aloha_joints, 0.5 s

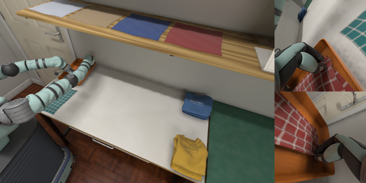R joints 88 37 -57 28 122 -55 -54, 788 -214 819, 32 -3 -95, 53 83 15, 0, tips 10 35 104, 19 44 105, 3 49 105. L joints 102 1 -71 34 119 -61 -28, 591 -204 818, 10 -1 -99, -3 100 -2, 3, tips 12 -32 103, 18 -46 105, 3 -49 106. Torso joints 143. Base. Camera -149 -835 1641, 67 11 -74, 21 -98 5
[1.780, 0.019, -1.233, 0.598, 2.079, -1.068, -0.490, 0.04, 0.012, -0.032, 0.103, 0.018, -0.046, 0.105, 0.003, -0.049, 0.106, 1.533, 0.639, -0.991, 0.488, 2.133, -0.957, -0.934, 0.00, 0.010, 0.035, 0.104, 0.019, 0.044, 0.105, 0.003, 0.049, 0.105, 0.143, 0.000, 0.000, 0.000]

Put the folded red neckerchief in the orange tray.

[1.787, -0.004, -1.227, 0.564, 2.081, -1.069, -0.501, 0.28, 0.013, -0.021, 0.105, 0.018, -0.057, 0.105, 0.003, -0.057, 0.105, 1.533, 0.639, -0.981, 0.475, 2.141, -0.967, -0.949, 0.29, 0.013, 0.021, 0.104, 0.017, 0.058, 0.105, 0.004, 0.057, 0.105, 0.143, 0.000, 0.000, 0.000]
